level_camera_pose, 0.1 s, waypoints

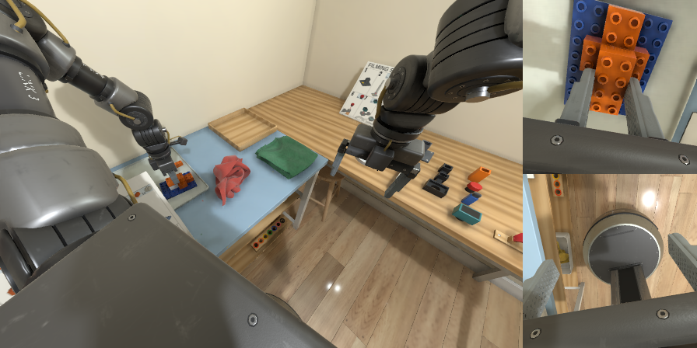R 229 307 258, 0 100 0, 84 0 -54, 110. L -342 518 448, -1 100 0, 56 0 -83, 30. Base. Camera 570, 0 74 67, 100 0 0
R557577314500600500584500446110 L414629362499600500556500417030 B500500500

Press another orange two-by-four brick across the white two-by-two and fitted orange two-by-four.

R557577315 L415630361500600500557500418000
